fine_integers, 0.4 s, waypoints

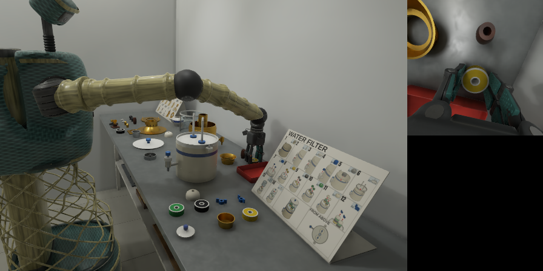R 954 -315 28, 0 1 -100, 100 4 0, 51. Base. Camera 204 -1388 557, 38 87 -31, 92 -38 4
95433,-31476,2774,-21707,-22624,-63,5060,0,0,0

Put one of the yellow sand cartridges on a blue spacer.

95252,-31501,6386,-21709,-22628,-53,4078,2,1,1
